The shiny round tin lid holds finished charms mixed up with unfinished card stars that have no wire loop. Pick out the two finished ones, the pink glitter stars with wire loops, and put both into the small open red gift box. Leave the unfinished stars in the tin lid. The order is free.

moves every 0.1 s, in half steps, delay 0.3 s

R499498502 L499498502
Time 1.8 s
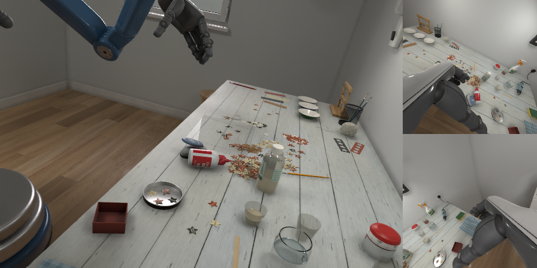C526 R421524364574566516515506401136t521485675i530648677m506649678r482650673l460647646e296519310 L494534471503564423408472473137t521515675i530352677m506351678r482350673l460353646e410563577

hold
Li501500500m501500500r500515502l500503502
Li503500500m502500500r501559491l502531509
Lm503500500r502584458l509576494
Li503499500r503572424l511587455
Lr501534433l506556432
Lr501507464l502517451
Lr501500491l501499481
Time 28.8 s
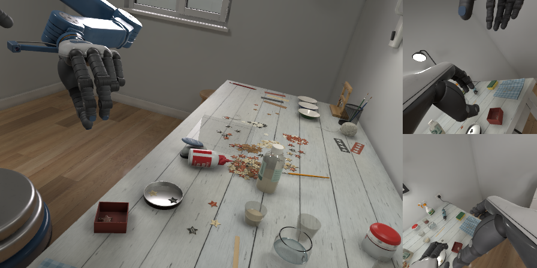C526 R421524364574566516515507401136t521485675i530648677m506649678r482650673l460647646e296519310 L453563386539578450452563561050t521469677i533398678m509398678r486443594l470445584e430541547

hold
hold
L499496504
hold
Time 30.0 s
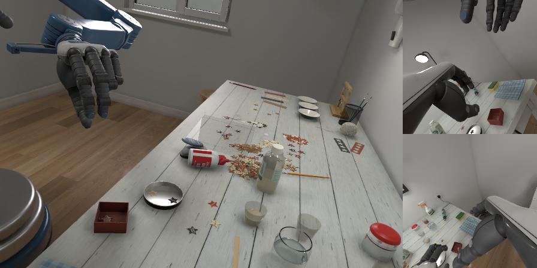C526 R421524364574566516515507401136t521485675i530648677m506649678r482650673l460647646e296519310 L453563387540577449453564560050t521469677i533398678m509398678r486443594l470445584e430542549

hold
hold
hold
hold
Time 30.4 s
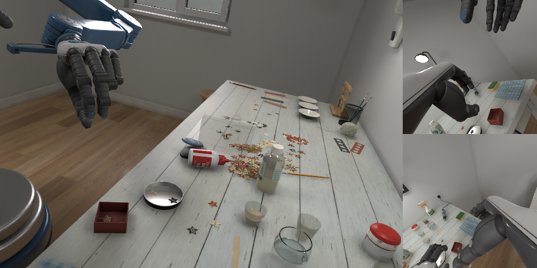C526 R421524364574566516515507401136t521485675i530648677m506649678r482650673l460647646e296519310 L453563387540577449453564560050t521469677i533398678m509398678r486443594l470445584e430542549

done
